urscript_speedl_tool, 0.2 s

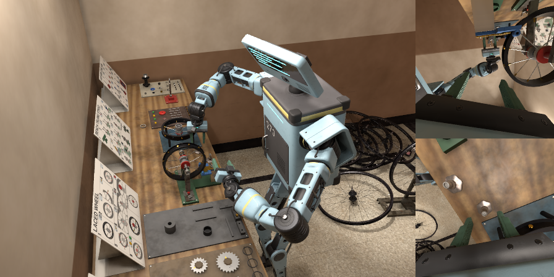R -69 1095 1529, 1 100 0, -100 1 -4, 55. L 53 983 1198, -24 0 97, -92 -33 -23, 68. Base. Camera 1166, -1 58 82, 100 1 0

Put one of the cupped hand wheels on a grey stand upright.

speedl(in_tool([0.000, 0.000, 0.000, 0.00, 0.00, 0.00]), a=5) # right
rq_move(128) # right
speedl(in_tool([0.006, -0.042, 0.000, -0.01, 0.00, -1.18]), a=5) # left
rq_move(98) # left
set_base([0.000, 0.000, 0.00])
